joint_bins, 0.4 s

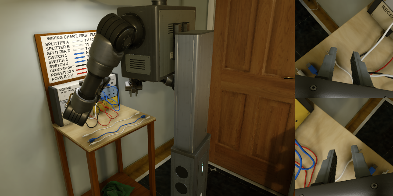R joints 5 22 -26 120 -36 -110 -70, 426 -282 155, 37 -42 -83, -75 -66 -1, 27. L joints 30 11 -61 103 -12 -106 -85, 503 83 173, 51 25 -82, 45 -90 0, 27. Torso joints 921. Base. Camera -446 852 656, 52 -78 -35, -84 -55 -3

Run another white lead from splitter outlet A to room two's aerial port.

134 123 121 97 139 123 174 62 133 122 111 93 142 125 175 62 128 128 128 128
